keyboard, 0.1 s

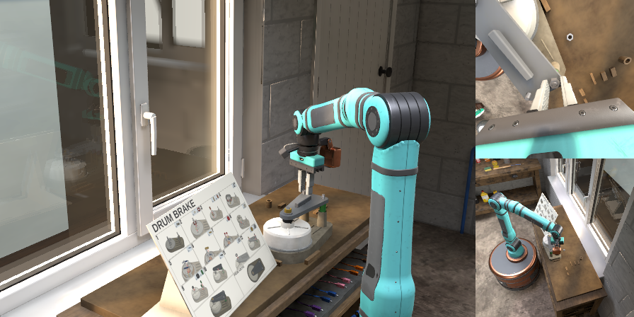R 223 691 1816, 0 100 0, -61 0 79, 23. Base. Camera 1564, 0 31 95, 100 -1 0

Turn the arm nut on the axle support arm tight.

> a1 q12
